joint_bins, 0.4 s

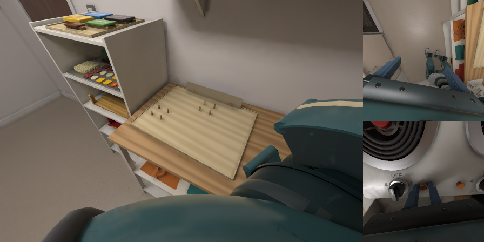R joints 91 130 -123 40 -65 70 -42, -174 -761 91, 1 0 -100, -80 -60 0, 25. L joints -4 133 35 104 139 -101 34, 328 296 493, 0 0 -100, 0 -100 0, 110. Torso joints 495. Base. Head -34 46. Camera 96 -46 564, 58 -39 -72, -56 -83 0

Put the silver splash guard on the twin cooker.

95 136 154 145 136 139 133 58 128 128 128 128 128 128 128 255 128 128 128 128 128 128
